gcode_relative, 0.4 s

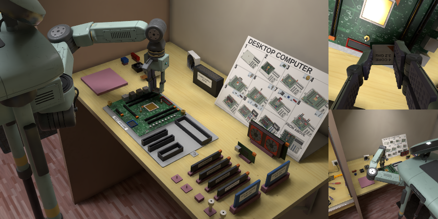R 665 69 926, 1 1 -100, -37 93 0, 31. Base. Camera -71 -976 1761, 48 65 -60, 80 -59 0

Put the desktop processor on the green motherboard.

G91 G1 X-44.4 Y-27.2 Z-17.4 A0.0 B-0.1 C-18.6 S20.6
